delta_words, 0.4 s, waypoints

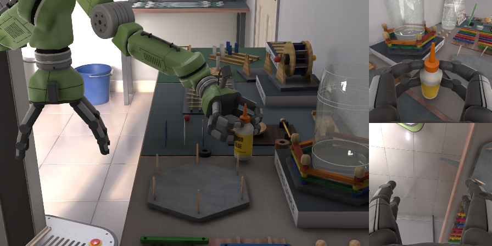R -223 374 792, 0 100 0, 99 0 11, 126, tips 18 -74 147, 18 74 147, -18 74 147, -18 -74 147. L 133 426 962, 47 32 -82, -87 -1 -50, 17, tips 19 18 130, 18 -15 130, -18 -23 129, -18 25 129. Base. Camera 503, 0 39 92, 100 1 0

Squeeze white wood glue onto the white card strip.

R right 0 tipaway 0 L right 1 down 12 tipnear 1 close 15t500496499i501508496m501510496r501487493 B499500500
